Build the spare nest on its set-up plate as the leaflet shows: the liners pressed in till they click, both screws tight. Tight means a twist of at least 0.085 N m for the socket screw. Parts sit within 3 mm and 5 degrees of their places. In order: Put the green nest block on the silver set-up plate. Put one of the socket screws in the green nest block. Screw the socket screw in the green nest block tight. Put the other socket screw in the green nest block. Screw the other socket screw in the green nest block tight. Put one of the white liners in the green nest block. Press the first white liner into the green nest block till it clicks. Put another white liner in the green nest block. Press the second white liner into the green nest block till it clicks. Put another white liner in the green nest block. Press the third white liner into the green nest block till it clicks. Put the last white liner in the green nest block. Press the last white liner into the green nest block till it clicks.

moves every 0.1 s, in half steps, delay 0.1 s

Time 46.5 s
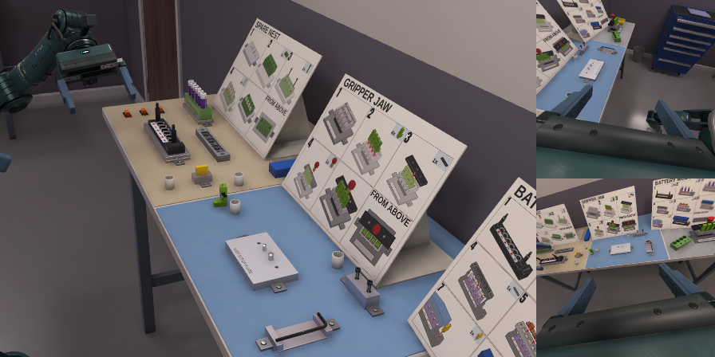C528 R416586424570556543551502414110e375604344 L421610532544552426412508454110e347631599

hold
B503498501
B511494503
B522489506
B533483508
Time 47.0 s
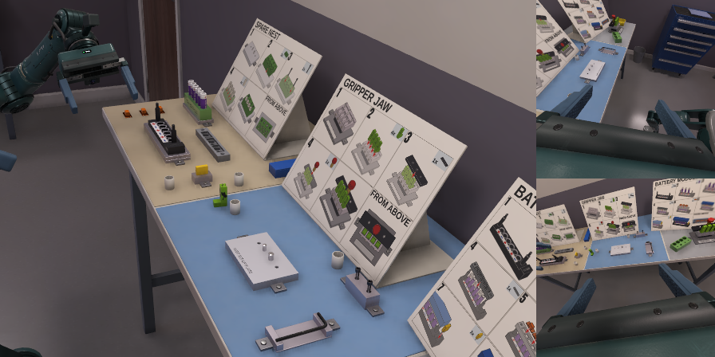C528 R419585424570556544552502414110e378604344 L423610532544552427412508453110e348631599

B542478511
B549474513
B554472514
B557470515
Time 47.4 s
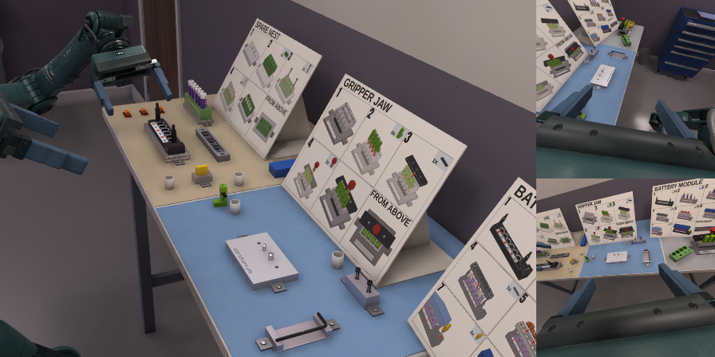C528 R442586423569556546554502416110e400604342 L442610531547552428414508450110e363631596

B558470515
B558470515
B554472514
B547475513
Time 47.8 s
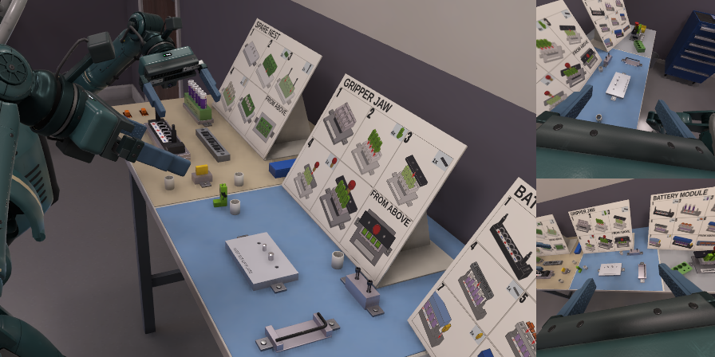C528 R472586424566556549558502419110e433604341 L467610531550552430416508446110e385631592

B539479510
B530484508
B521489505
B510495503
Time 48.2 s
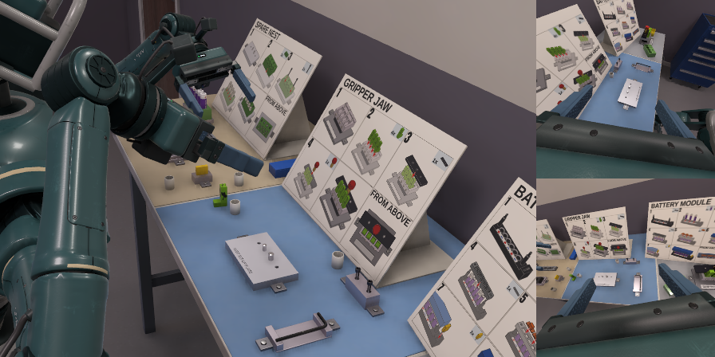C528 R491586425565556551561502420110e457604341 L483610532551552432418508444110e400631590

hold
hold
hold
hold
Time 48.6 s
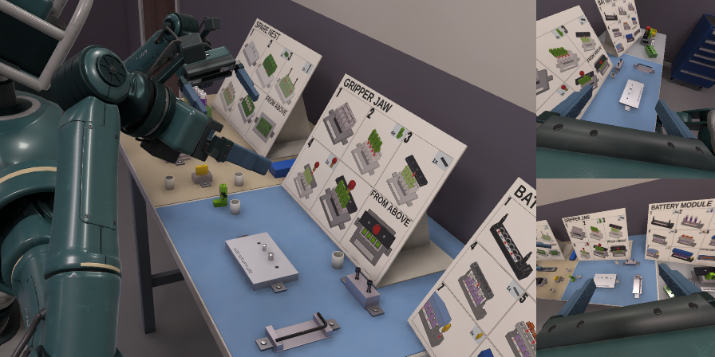C528 R492585425565556551561502421110e460604341 L483610532552552432418508444110e402631590

hold
hold
R513518492499510506480
R527538481498522513500
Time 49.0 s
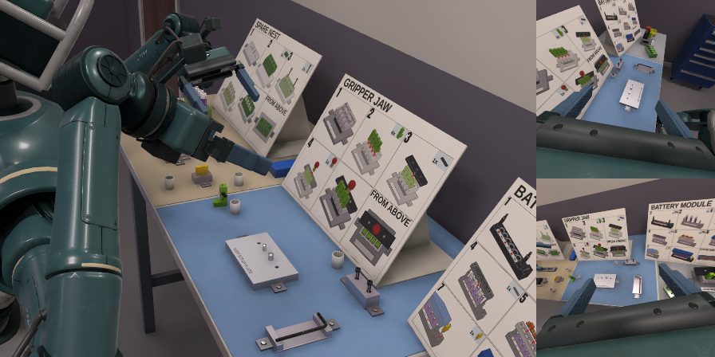C528 R492586425565557551560502420110e460604341 L484610532552552432418508444110e402631590

R540558472497532519500
R547572467498540521500
R551582466498544521500
R550586464497544519500
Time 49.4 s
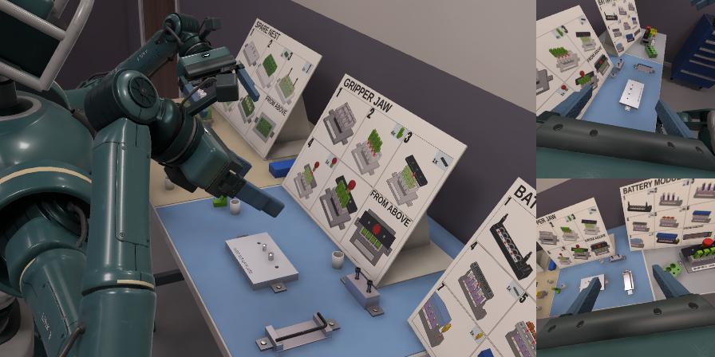C528 R501599419567566533538508408090e466610343 L484610532552552432418508444110e402631590

R550588464495546517500e510538508
R548586465495546515500e484516491
R546584463496546513500e480510490
R546584463496546511500e484502491
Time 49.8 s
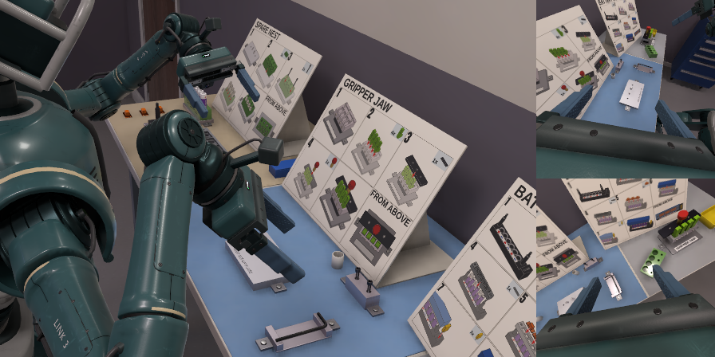C528 R511618411565575509505508400090e469619345 L484610532552552432418508444110e403631590

R548586465496546509500e488492492
R546588465495546507500e490474492
R545586467495544505500
R544586465494544503500e494368499
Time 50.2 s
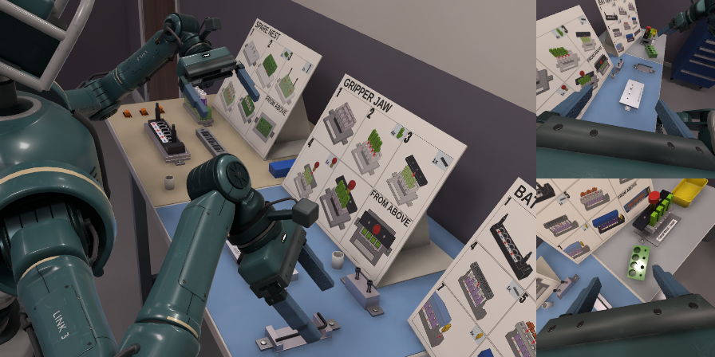C528 R521636403559579486471505404090e467618344 L484610532552552432418508444110e402631590

R543582468494542501500e514358522
R540582472496538499500e537388544
R531570482496528499500e545436547
R519552490498518498500e537468536
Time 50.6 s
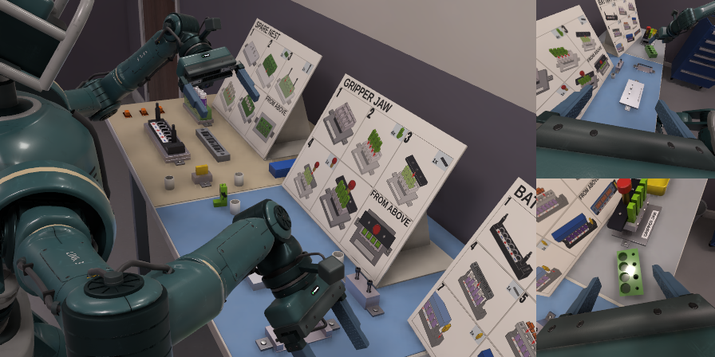C528 R529654396551579466444500417090e469592348 L484610532552552432418508444110e403631590

R508530497500510500500e522486520
hold
hold
hold
hold
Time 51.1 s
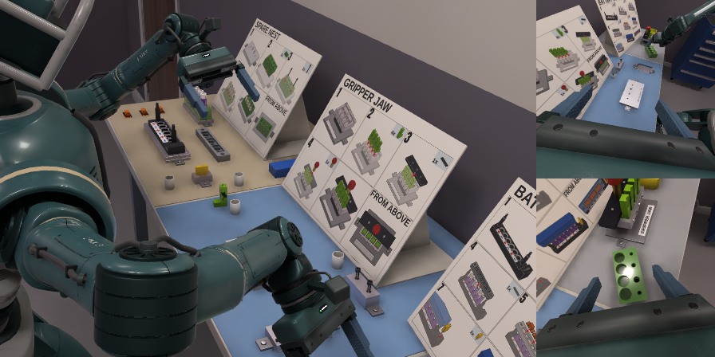C528 R530659395549578462439500421090e475588353 L484610532552552432418508444110e402631590

hold
R507522493500500500494
R514544487500500500482
R514550485
R512544490
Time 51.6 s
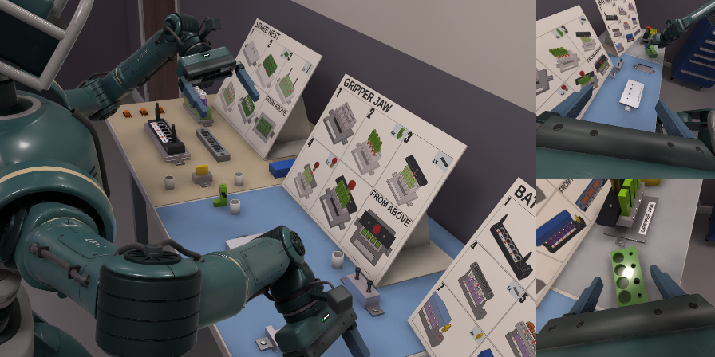C528 R532664394549579462439500421079e476589353 L484610532552552432418508444110e402631590

R511538494500500500500
R509534494
R506522497
hold
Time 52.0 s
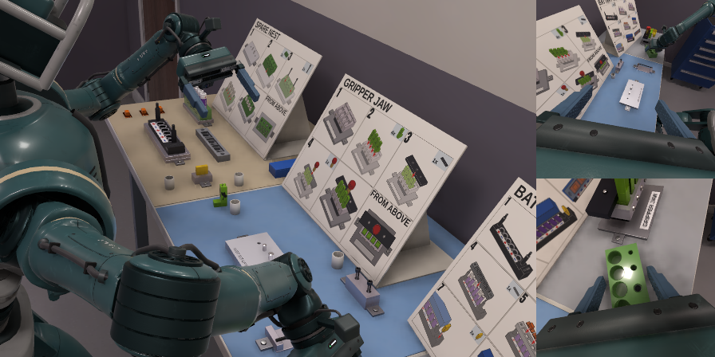C528 R534672392549578462439500421072e479591355 L484610532552552432418508444110e402631590

R500500500
R500498500500500500460
R500500500500500500460
R500500500500500500460
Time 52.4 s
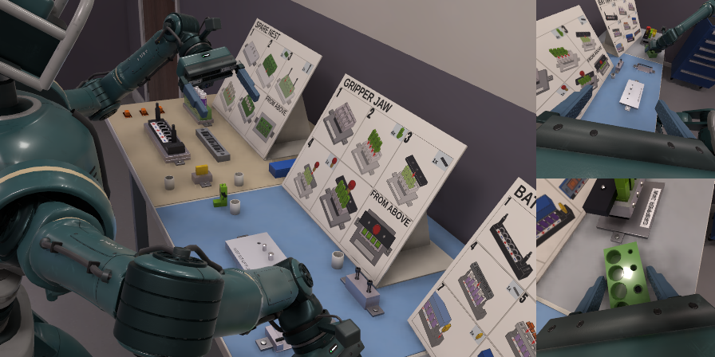C528 R534673392549579462439500421066e479591355 L484610532552552432418508444110e402631590

R500500500500500500460
R500500500500500500490
R500500500500500500490
R500500500500500500490
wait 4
R497472505500498502500
R494446511499492506500
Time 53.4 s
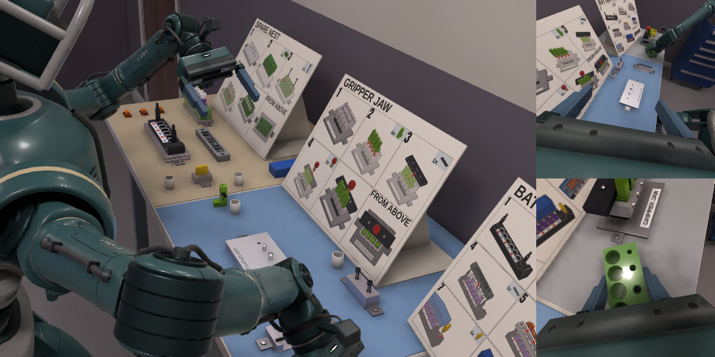C528 R534673392549578462439500421056e479591355 L484610532552552432418508444110e402631590

R485436539497472517500
R474442566497452529500
R470450579498442533500
R469456583498438533500
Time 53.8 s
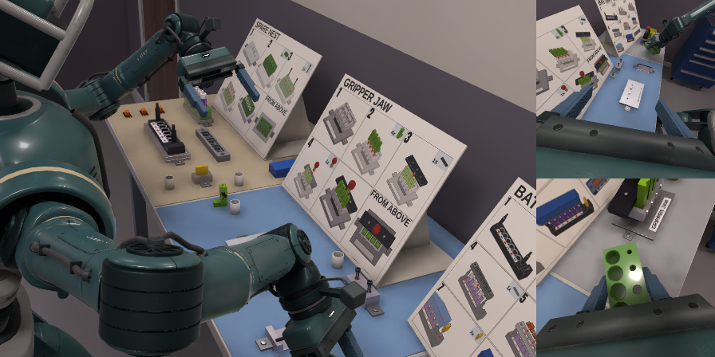C528 R531662400545584470456492411056e476587354 L484610532552552432418508444110e402631590

R467466585500434531500
R467476587501432528500
R467484585505432526500
R467490583506432523500
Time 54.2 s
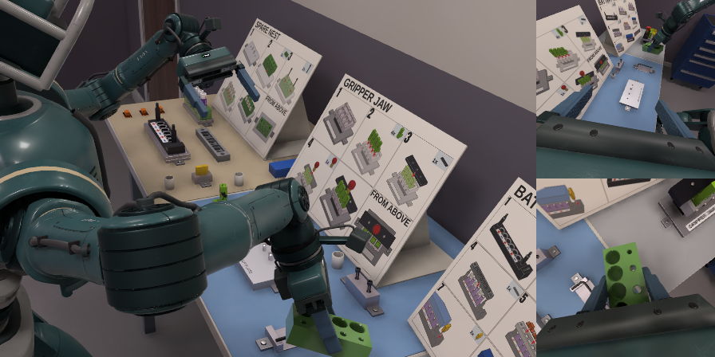C528 R524654417535593490504487401056e476579358 L484610532552552432418508444110e402631590

R467494583508432519500
R465496586511432516500
R465498586513432514500
R465500586516430509500e527512524
